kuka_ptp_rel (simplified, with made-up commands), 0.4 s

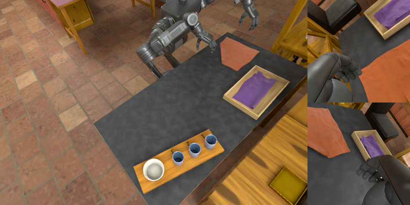R joints 113 68 -70 133 -86 82 -140, 376 -192 180, 0 -1 -100, 88 47 0, 70, tips 15 4 125, 21 89 125, 4 89 125, -13 90 122, -27 89 109. L joints 131 44 -96 113 90 -83 65, 469 146 190, -10 0 -100, -99 7 10, 56, tips 15 -12 124, 21 -82 125, 4 -82 125, -13 -83 122, -28 -85 109. Torso joints 197. Base. Camera 812 -1020 892, -46 36 -81, 72 68 -10

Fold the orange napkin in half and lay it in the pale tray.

R: PTP_REL {A1 0.23, A2 -0.56, A3 0.02, A4 0.04, A5 -0.08, A6 0.30, A7 0.53}
R: GRIP(70.5)
L: PTP_REL {A1 -0.03, A2 0.45, A3 0.00, A4 0.19, A5 -0.03, A6 0.13, A7 -0.18}
SET_base({forward -7.0, left 7.8, turn_left 1.11})
